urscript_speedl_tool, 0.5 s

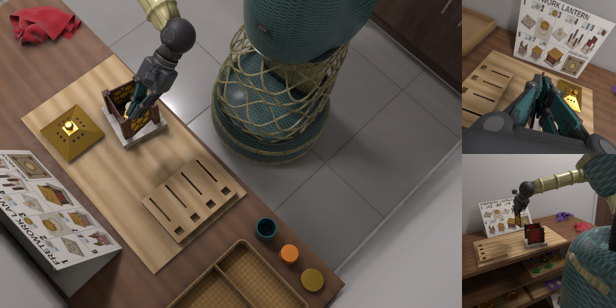R -173 1242 626, -47 70 -55, -76 0 65, 3. Camera 1506, 5 92 38, 100 -6 0

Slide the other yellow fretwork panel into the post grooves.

speedl(in_tool([-0.031, 0.086, -0.051, -0.37, 0.01, 0.37]), a=5)
rq_move(255)
